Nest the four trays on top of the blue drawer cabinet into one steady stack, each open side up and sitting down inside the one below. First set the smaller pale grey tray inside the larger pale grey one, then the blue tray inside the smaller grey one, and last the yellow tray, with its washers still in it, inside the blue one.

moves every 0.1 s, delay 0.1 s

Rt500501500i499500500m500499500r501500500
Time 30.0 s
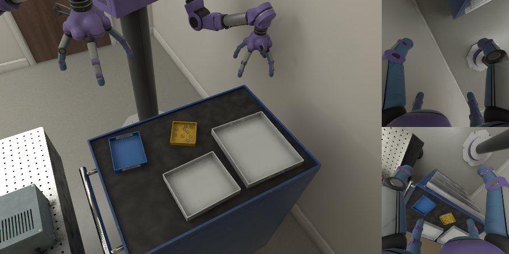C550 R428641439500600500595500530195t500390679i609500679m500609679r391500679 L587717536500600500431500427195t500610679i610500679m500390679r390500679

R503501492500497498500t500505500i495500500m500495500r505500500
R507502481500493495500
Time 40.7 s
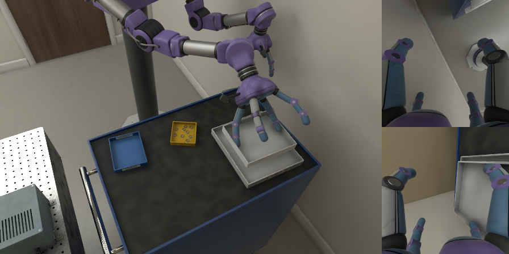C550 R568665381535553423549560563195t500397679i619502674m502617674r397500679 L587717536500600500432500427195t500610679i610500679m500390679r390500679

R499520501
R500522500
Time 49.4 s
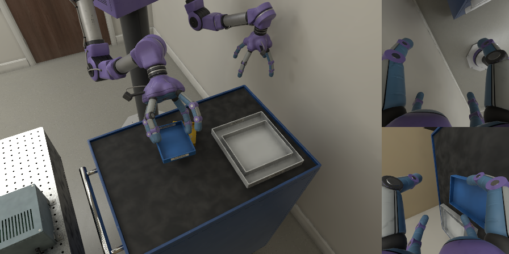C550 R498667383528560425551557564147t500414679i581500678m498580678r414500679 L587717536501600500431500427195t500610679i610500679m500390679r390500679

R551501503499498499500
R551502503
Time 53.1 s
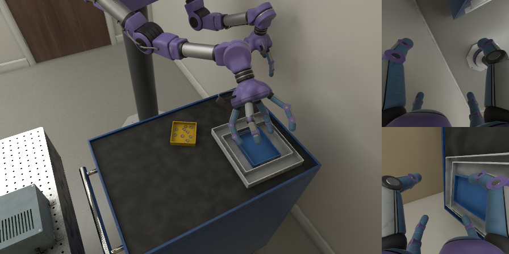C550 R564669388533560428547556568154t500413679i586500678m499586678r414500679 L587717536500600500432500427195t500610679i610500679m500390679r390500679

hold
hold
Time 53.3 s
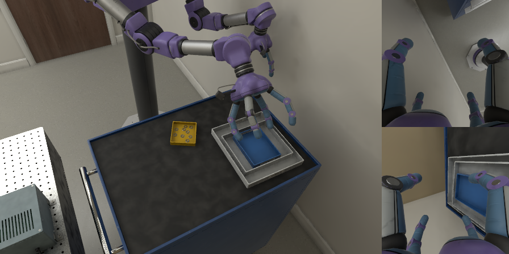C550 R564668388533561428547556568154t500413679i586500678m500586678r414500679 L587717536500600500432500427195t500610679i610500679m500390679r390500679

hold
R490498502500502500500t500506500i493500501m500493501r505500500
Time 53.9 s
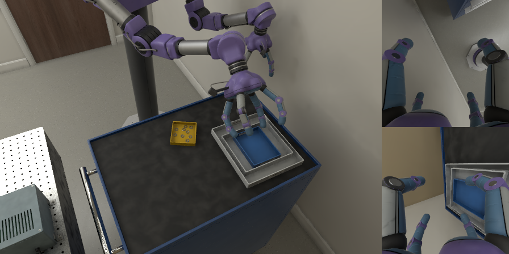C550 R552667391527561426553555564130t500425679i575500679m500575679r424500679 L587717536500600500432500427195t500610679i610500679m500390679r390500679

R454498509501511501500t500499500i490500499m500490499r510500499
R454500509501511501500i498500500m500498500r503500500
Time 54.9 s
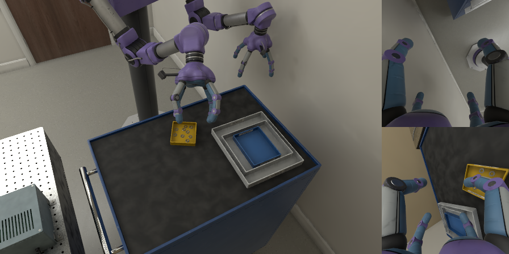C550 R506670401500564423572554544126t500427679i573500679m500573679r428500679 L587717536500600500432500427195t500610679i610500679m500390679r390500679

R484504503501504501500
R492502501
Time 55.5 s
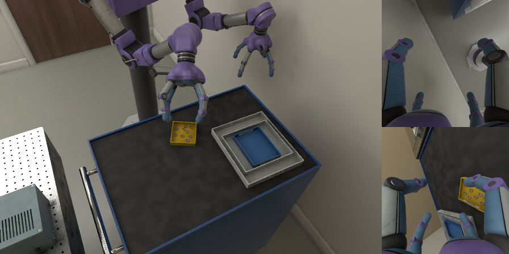C550 R500671402495564423573554541126t500427679i573500679m500573679r428500679 L587717536500600500432500427195t500610679i610500679m500390679r390500679

R499513500
R499526500
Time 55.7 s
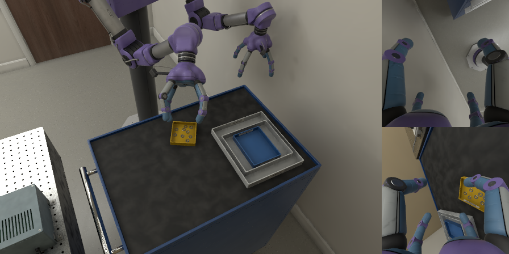C550 R500673402495564423573554541126t500427679i573500679m500573679r428500679 L587717536500600500432500427195t500610679i610500679m500390679r390500679

R500528500
R500520500
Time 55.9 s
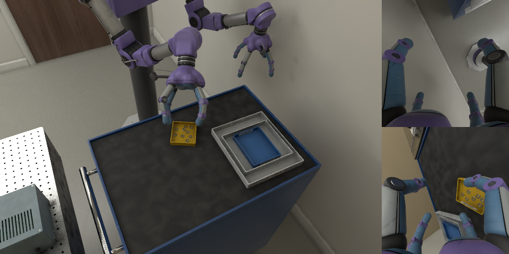C550 R500678402495564423573554541126t500427679i573500679m500573679r428500679 L587717536500600500432500427195t500610679i610500679m500390679r390500679

R500514501
R500509500
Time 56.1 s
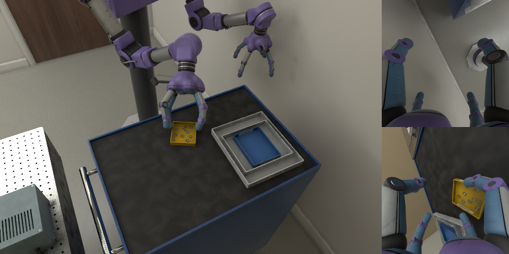C550 R500682402495564423573554541126t500427679i573500679m500573679r428500679 L587717536500600500432500427195t500610679i610500679m500390679r390500679

hold
R500501500
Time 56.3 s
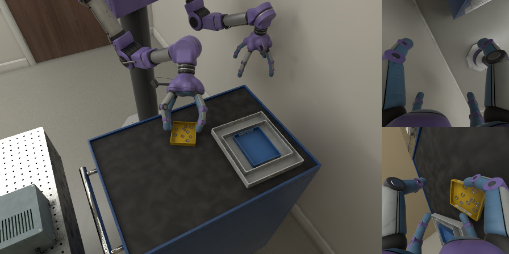C550 R500683402495564423573554541126t500427679i573499679m499573679r428500679 L587717536500600500432500427195t500610679i610500679m500390679r390500679

hold
Ri500501501
Ri493501500m501493500
Ri488502500m501488500
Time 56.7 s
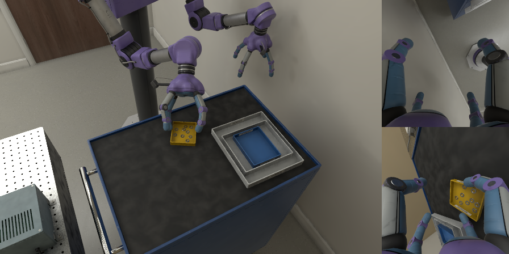C550 R500683402495564423573554541123t500427679i570499679m499570679r428500679 L587717536500600500432500427195t500610679i610500679m500390679r390500679

Ri487503500m502487500
Ri488504500m503488500
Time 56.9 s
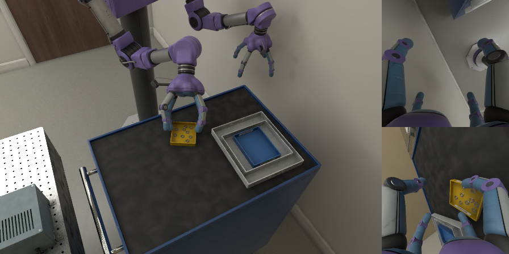C550 R500683402495564424573554541120t500427679i567498679m498567679r428500679 L587717536500600500432500427195t500610679i610500679m500390679r390500679

Ri490506499m506490499
Ri491508498m509491498
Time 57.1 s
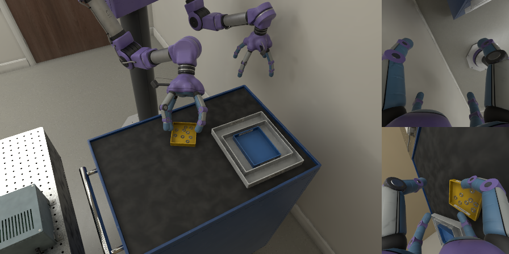C550 R500683402495564423573554541119t500427679i566498679m498566679r428500679 L587717536500600500432500427195t500610679i610500679m500390679r390500679

R500500500
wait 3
R500494500
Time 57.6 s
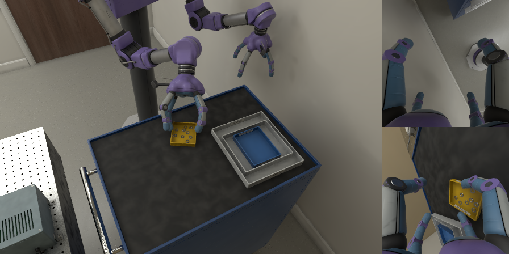C550 R500683402495564423573554541120t500427679i566498679m498567679r428500679 L587717536500600500432500427195t500610679i610500679m500390679r390500679

R500486500
R502476499
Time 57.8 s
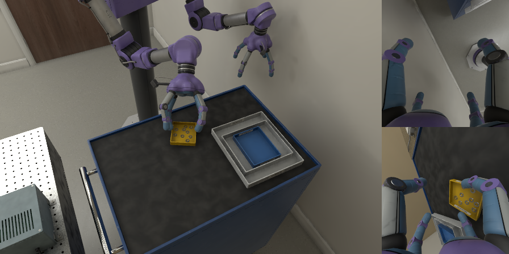C550 R500681402495564423573554541120t500427679i567498679m499567679r428500679 L587717536500600500432500427195t500610679i610500679m500390679r390500679

R506471499500499500500
R521475495500495500500
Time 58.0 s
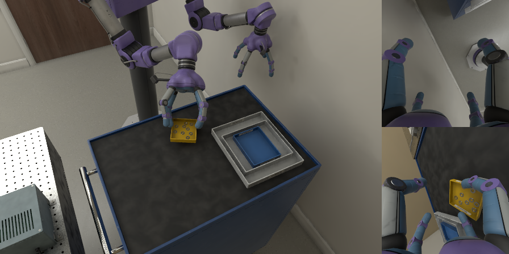C550 R502673402497564423573554542120t500427679i567498679m499567679r428500679 L587717536500600500432500427195t500610679i610500679m500390679r390500679

R536483492500492500500
R545492490500491500500
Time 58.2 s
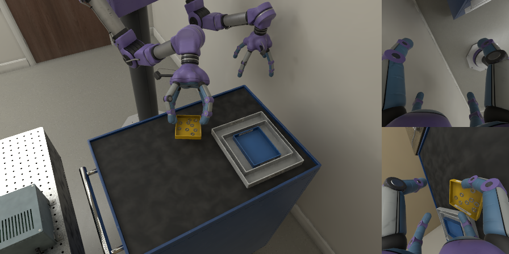C550 R511670399501564423570554547120t500427679i567498679m499567679r428500679 L587717536500600500432500427195t500610679i610500679m500390679r390500679

R548499489500490500500
R549502489500489500500
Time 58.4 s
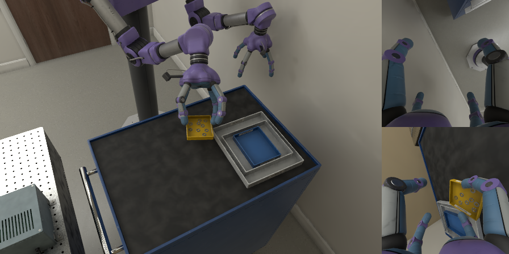C550 R522670397507565424566555552120t500427679i567498679m499567679r428500679 L587717536501600500432500427195t500610679i610500679m500390679r390500679

R549503489500488499500
R550502490500488499500
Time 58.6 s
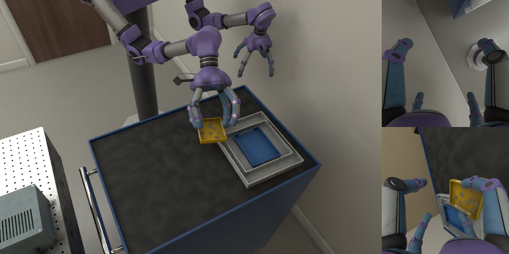C550 R530671395511565425562554556120t500427679i567498679m499567679r428500679 L587717536501600500431500427195t500610679i610500679m500390679r390500679

R550502489500489499500
R550502490500489499500
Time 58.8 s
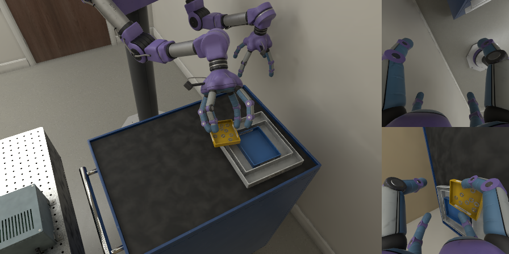C550 R541671392517565426558554561120t500427679i567498679m499567679r428500679 L587717536501600500431500427195t500610679i610500679m500390679r390500679

R548503490499488499500
R543502491499489499500
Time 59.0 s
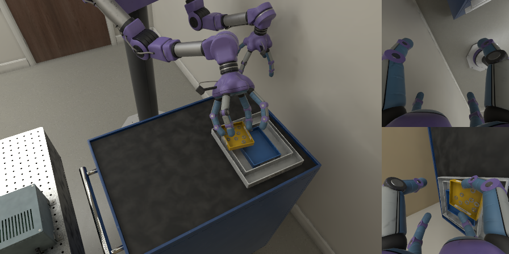C550 R552672390523565427553554565120t500427679i567498679m499567679r428500679 L587717536501600500432500427195t500610679i610500679m500390679r390500679

R536502492500491499500
R527501495500494499500
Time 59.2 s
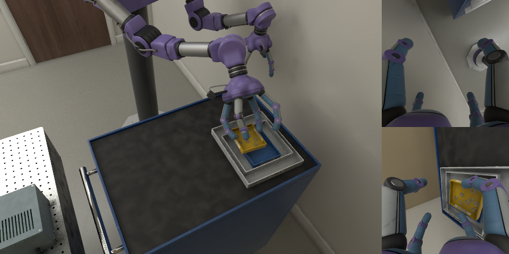C550 R560672388528565429548554569120t500427679i567498679m499567679r428500679 L587717536501600500432500427195t500610679i610500679m500390679r390500679

R518501496500496499500
R509501498
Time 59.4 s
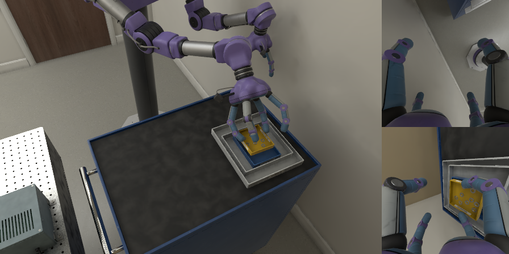C550 R565672387530564430547554570120t500427679i567498679m499567679r428500679 L587717536500600500432500427195t500610679i610500679m500390679r390500679

hold
hold
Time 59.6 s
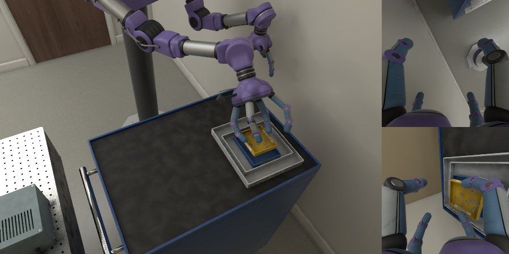C550 R565672387531564430546554570120t500427679i567498679m499567679r428500679 L587717536500600500432500427195t500610679i610500679m500390679r390500679

R500508499
R501516498501500500500
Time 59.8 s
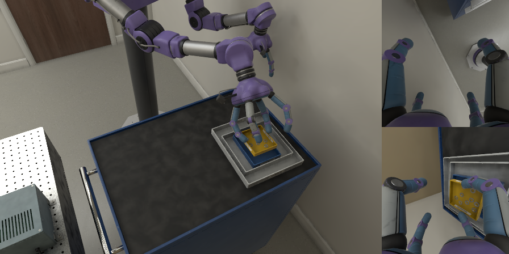C550 R565674387531564430546554570120t500427679i567498679m499567679r428500679 L587717536500600500432500427195t500610679i610500679m500390679r390500679

R501519499
R501516500
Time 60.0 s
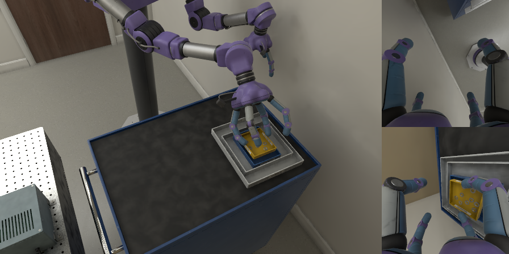C550 R565678386531565430546553571120t500427679i567498679m499567679r428500679 L587717536500600500432500427195t500610679i610500679m500390679r390500679

R500512500
R499507500
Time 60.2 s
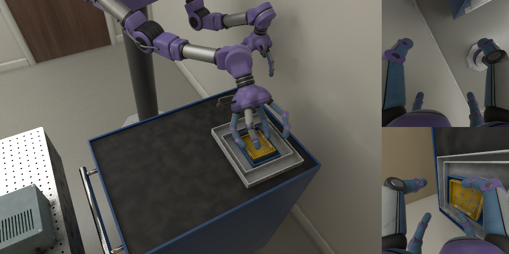C550 R565681386531565430547553571120t500427679i567498679m499567679r428500679 L587717536500600500432500427195t500610679i610500679m500390679r390500679

R499503500
R500503500i501503500m502500500
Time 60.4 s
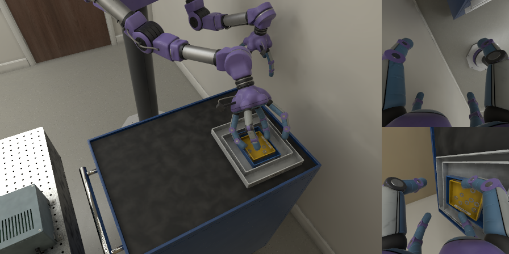C550 R565681387531565430547553571120t500427679i566498679m498567679r428500679 L587717536500600500432500427195t500610679i610500679m500390679r390500679

Ri502505499m504500499
Ri502507499m505501499
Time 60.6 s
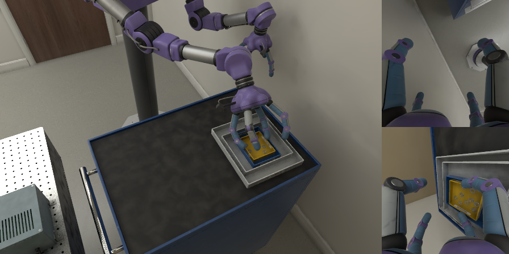C550 R565681386531565431547553571120t500427679i567498679m499567679r428500679 L587717536500600500432500427195t500610679i610500679m500390679r390500679

Ri502504500m504500500
Ri500501500m501500500
R500502500t500499500i500499501m499500501r499500500
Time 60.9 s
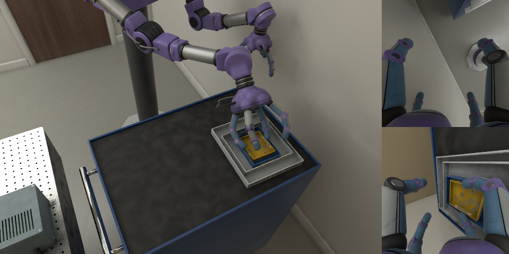C550 R565681386531565431546553571121t500427679i568499678m499568679r428500679 L587717536500600500432500427195t500610679i610500679m500390679r390500679

R500500500t500501500i501499501r499500500
R500496500m500501500r501500500
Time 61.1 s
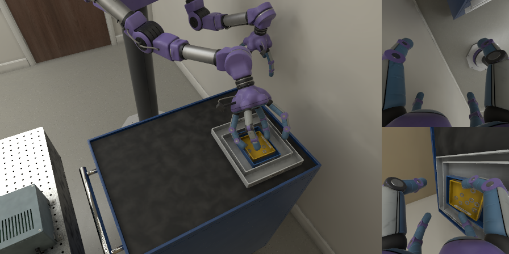C550 R565681387531565431546553571121t500427679i567498679m498567679r427500679 L587717536500600500432500427195t500610679i610500679m500390679r390500679

R499489501t500501500i501500500r501500500
R499482502i504500500m500505500
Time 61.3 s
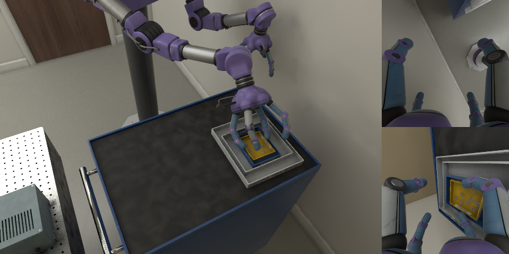C550 R565680387531565431546553571120t500428679i568498679m498568679r428500679 L587717536500600500432500427195t500610679i610500679m500390679r390500679

R498479505i504501500m501504500
R497479507
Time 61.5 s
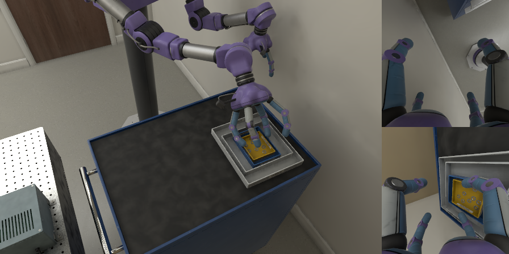C550 R565675387531565431546553571123t500428679i570498679m498570679r428500679 L587717536500600500432500427195t500610679i610500679m500390679r390500679

R497487506i502501500
hold
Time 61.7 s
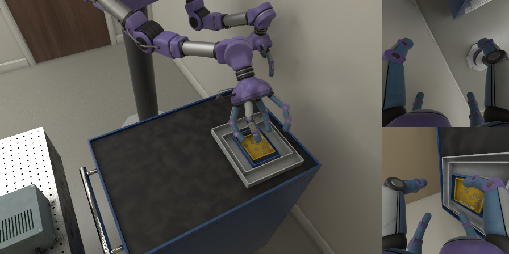C550 R564671389531565431546553571124t500428679i572499679m499572679r428500679 L587717536500600500432500427195t500610679i610500679m500390679r390500679

Ri501501500
hold
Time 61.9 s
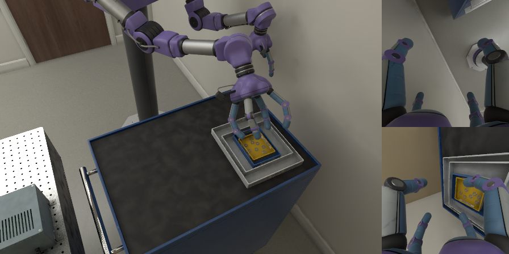C550 R564671389531565431546553571124t500428679i572499679m499572679r428500679 L587717536500600500432500427195t500610679i610500679m500390679r390500679

R499499501t500494500i506501500m501506500r494500500
R494495505t500482500i518500500m501518500r482500500
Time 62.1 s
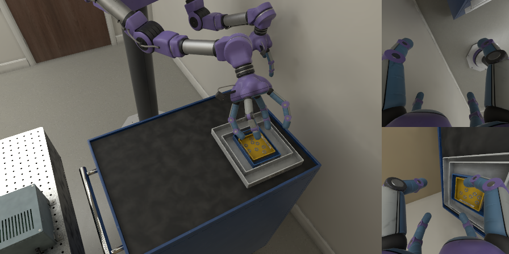C550 R564671389531565431546553571125t500428679i572500679m499572679r428500679 L587717536500600500432500427195t500610679i610500679m500390679r390500679

R488489511t500473500i528500500m500529500r471500500
R479481518t500471499i526500500m500527500r474500500
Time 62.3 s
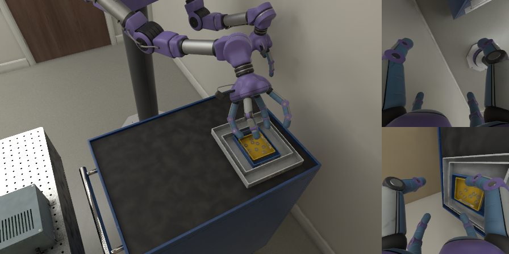C550 R561668392531565431546553571160t500410680i590500680m500589680r410500680 L587717536500600500432500427195t500610679i610500679m500390679r390500679

R473477523t500483500i520500499m500520499r480500499
R470474525t500492500
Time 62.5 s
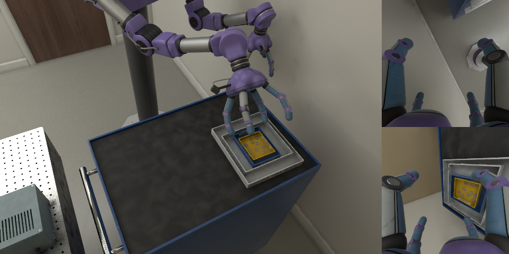C550 R556663397531565430547553571193t500393679i605500679m500606679r395500679 L587717536500600500432500427195t500610679i610500679m500390679r390500679

R471474525t500496500
R474477522m500501500
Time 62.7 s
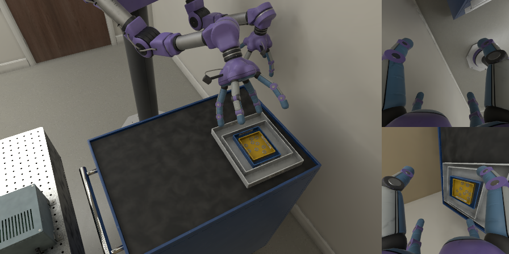C550 R551659401532565430547553571195t500392679i609500679m500609679r391500679 L587717536500600500432500427195t500610679i610500679m500390679r390500679

R477481518t500499499
R484487513t500501500
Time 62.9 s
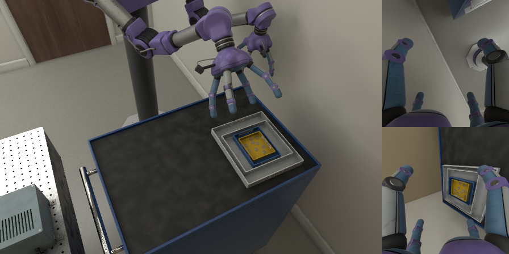C550 R544653406532565430546553571195t500390679i610500679m500610679r390500678 L587717536500600500432500427195t500610679i610500679m500390679r390500679

R489491509
R494496504
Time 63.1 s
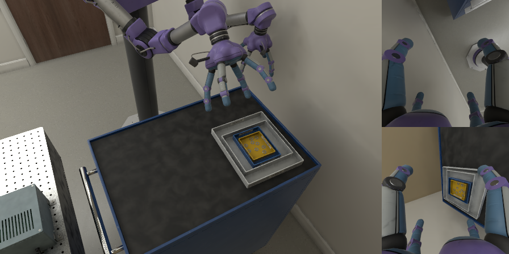C550 R542652408531565430546553571195t500390679i610500679m500610679r390500678 L587717536500600500432500427195t500610679i610500679m500390679r390500679

hold
hold
